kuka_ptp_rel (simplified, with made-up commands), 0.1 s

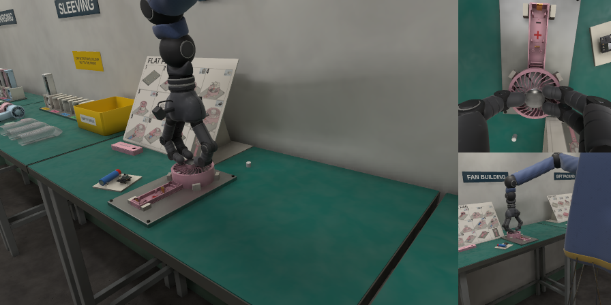R joints 111 28 -119 106 -68 13 87, 739 -120 53, -1 -1 -100, 19 98 -1, 27, tips 0 -27 157, 15 22 159, -15 24 159. Torso joints 594. Base. Camera 148 -634 376, 77 52 -36, 54 -84 -7

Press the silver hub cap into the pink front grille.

PTP_REL {A1 0.01, A2 0.01, A3 0.01, A4 0.05, A5 0.00, A6 -0.02, A7 0.04}
GRIP(34.6)
SET_thumb({thumb_x 0.0, thumb_y -0.9, thumb_z 0.3})
SET_index({index_x 0.0, index_y 1.0, index_z 0.4})
SET_middle({middle_x 0.0, middle_y 1.0, middle_z 0.4})
